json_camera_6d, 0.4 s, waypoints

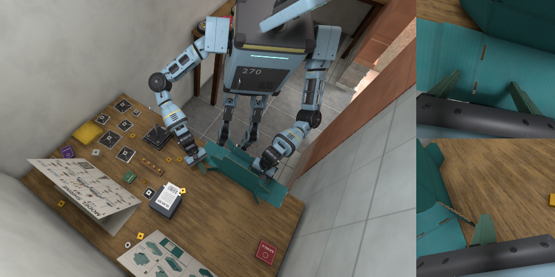R -25 177 1150, 41 84 36, -80 52 -29, 0. L 266 211 1168, -17 63 76, -84 -50 23, 98. Base. Camera 1116, 6 -50 -86
{"right": {"position": [-0.025, 0.177, 1.150], "rotation": [0.430, 0.171, -0.887, -0.802, 0.522, -0.288], "gripper": 0.000}, "left": {"position": [0.266, 0.211, 1.168], "rotation": [-0.524, 0.595, -0.610, -0.836, -0.498, 0.232], "gripper": 0.098}, "base": [0.000, 0.000, 0.000]}

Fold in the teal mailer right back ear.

{"right": {"position": [-0.010, 0.171, 1.166], "rotation": [0.459, 0.165, -0.873, -0.816, 0.466, -0.342], "gripper": 0.000}, "left": {"position": [0.266, 0.219, 1.182], "rotation": [-0.523, 0.598, -0.607, -0.834, -0.505, 0.221], "gripper": 0.098}, "base": [0.000, 0.000, 0.000]}
